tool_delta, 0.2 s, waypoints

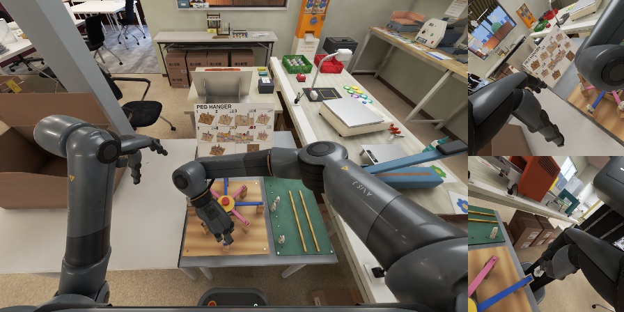R -24 580 187, 14 98 -15, 61 -20 -77, 0, tips 16 40 122, 23 47 123, 6 59 124, -14 43 56. L -253 415 331, -1 100 -1, -33 -1 -94, 96, tips 17 13 122, 29 -106 123, 6 -107 125, -18 -107 121. Base. Head 0 49. Camera 757, 0 75 66, 100 0 0

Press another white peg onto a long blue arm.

R498496508501500500500t509540476i498481489m500475485r500499500 L501499500
